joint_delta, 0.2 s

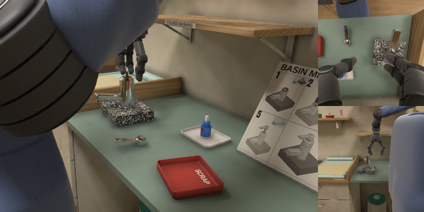R joints 125 2 -106 107 -66 30 123, 585 200 202, -1 0 -100, 27 96 0, 78, tips 0 -51 176, 15 50 178, -15 49 178. Torso joints 642. Camera -50 -581 439, 66 67 -34, 72 -69 3

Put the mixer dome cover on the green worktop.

R504451496420494525472501t500500500i500500500m500500500
